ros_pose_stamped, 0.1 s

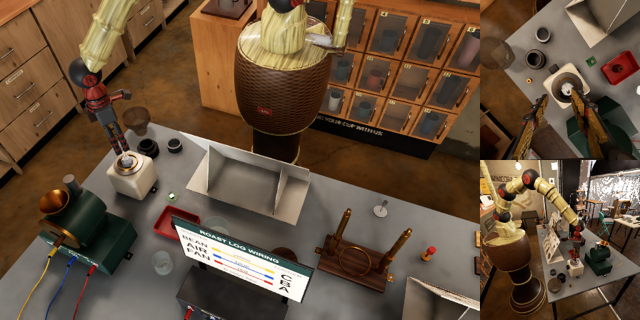R 582 -379 219, -1 1 -100, 57 82 0, 52. Camera 1122 297 1062, -57 -25 -78, -38 92 -2
pose: {position: {x: 0.5820, y: -0.3789, z: 0.2192}, orientation: {x: -0.297, y: -0.955, z: -0.002, w: 0.005}}
gripper: {position: 0.0516}

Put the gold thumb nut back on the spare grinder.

pose: {position: {x: 0.5515, y: -0.4198, z: 0.2414}, orientation: {x: -0.330, y: -0.944, z: -0.002, w: 0.005}}
gripper: {position: 0.0341}
